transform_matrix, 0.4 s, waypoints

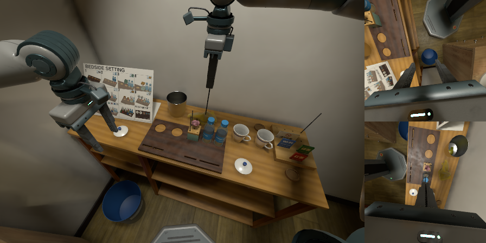R 575 -135 360, 0 -1 -100, 93 -36 0, 2. L 420 218 277, 0 0 -100, -93 36 0, 68. Base. Camera 134 -4 655, 67 -5 -74, -7 -100 0
right matrix: 0.362 0.932 -0.005 0.575 0.932 -0.362 -0.008 -0.135 -0.009 -0.001 -1.000 0.360; gripper: 0.002
left matrix: -0.361 -0.933 -0.002 0.420 -0.933 0.361 -0.001 0.218 0.002 0.002 -1.000 0.277; gripper: 0.068
base: 0.000 0.000 0.000

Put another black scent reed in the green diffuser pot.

right matrix: 0.362 0.932 -0.004 0.574 0.932 -0.362 -0.002 -0.109 -0.003 -0.003 -1.000 0.243; gripper: 0.000
left matrix: -0.361 -0.933 -0.002 0.420 -0.933 0.361 0.000 0.218 0.001 0.002 -1.000 0.277
